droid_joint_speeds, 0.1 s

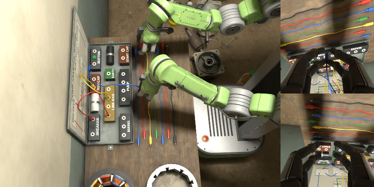R joints -6 -18 60 79 130 134 40, 513 -149 140, 26 3 -97, -12 99 0, 35, tips 18 -26 147, 18 25 147, -18 26 147, -18 -25 147. L joints -19 -13 58 74 131 132 46, 515 50 136, 25 -7 -97, 26 96 0, 13, tips 18 15 147, 18 -14 147, -18 -10 146, -18 8 146. Torso joints 750. Base. Camera 522 465 1274, 1 -33 -94, -100 3 -2

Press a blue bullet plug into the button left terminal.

[0.00, 0.05, -0.02, -0.03, 0.01, -0.02, 0.01, 0.72, 0.000, 0.000, 0.000, 0.000, 0.000, 0.000, 0.000, 0.000, 0.000, 0.000, 0.000, 0.000, 0.01, 0.04, -0.02, -0.03, 0.02, -0.02, 0.00, 0.90, 0.000, 0.000, 0.000, 0.000, 0.000, 0.000, 0.000, 0.000, 0.000, 0.000, 0.000, 0.000, 0.000, -0.009, 0.001, 0.00]
